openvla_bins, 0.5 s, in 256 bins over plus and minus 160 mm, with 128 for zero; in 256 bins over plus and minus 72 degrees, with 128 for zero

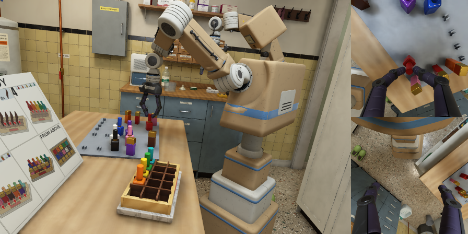R 181 -237 1203, -10 96 27, -68 13 -72, 126, tips 0 -74 146, 0 74 147. L -115 -12 1027, -11 96 27, -89 -21 40, 14, tips 0 15 146, 0 -16 146. Base. Camera 1223, 10 -96 -27

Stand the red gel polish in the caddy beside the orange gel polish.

128 128 128 128 128 128 255 128 128 128 128 128 128 132 106 92 128 131 129 0 128 116 123 128 145 119 128 128 128
